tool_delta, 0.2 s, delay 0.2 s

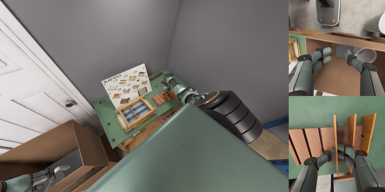R 218 786 612, 7 100 5, 81 -9 57, 0, tips 0 -9 145, 12 7 146, -12 6 146. L -420 545 -50, 10 99 8, -76 13 -64, 28, tips 0 23 145, 12 -22 146, -12 -22 146. Base. Camera 1687, 0 80 60, 100 0 0

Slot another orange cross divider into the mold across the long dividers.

R499505433500500496501t500513494i500489495m500489496 L500500500500500500499t500500500i500500500m500500500 B500500500
